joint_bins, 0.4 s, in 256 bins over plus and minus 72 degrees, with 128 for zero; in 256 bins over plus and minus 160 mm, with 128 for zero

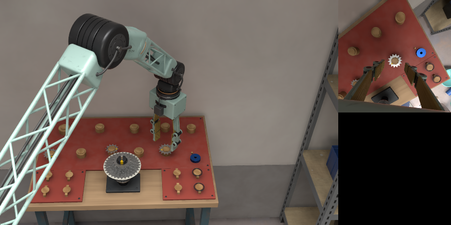R joints 34 54 82 1 46 7, 778 -504 81, -2 2 -100, -66 -75 0, 78. Torso joints 156. Base. Camera -513 -428 1343, 76 -5 -65, -4 -100 3

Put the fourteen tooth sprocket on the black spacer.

128 130 127 128 127 128 113 128 128 128 128
